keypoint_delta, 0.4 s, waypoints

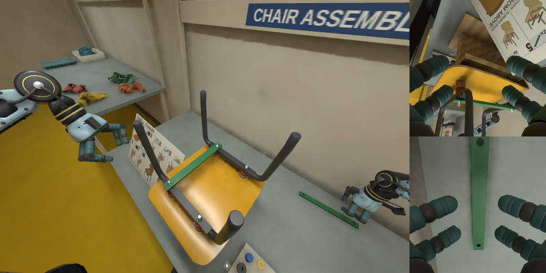R 604 623 207, 0 100 0, -61 0 -79, 35, tips 19 -25 110, 19 26 110, -19 26 110, -19 -26 110. L -277 335 275, 44 89 -11, 24 0 97, 54, tips 19 35 117, 19 -35 118, -19 -35 118, -19 35 118. Base. Camera 1395, 0 70 72, 100 0 0

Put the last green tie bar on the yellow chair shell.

R507580491505499504498499498t500500500i500499499m500501500r500500500 L500500500t500500499i500500500m500500500r500501500 B500500500
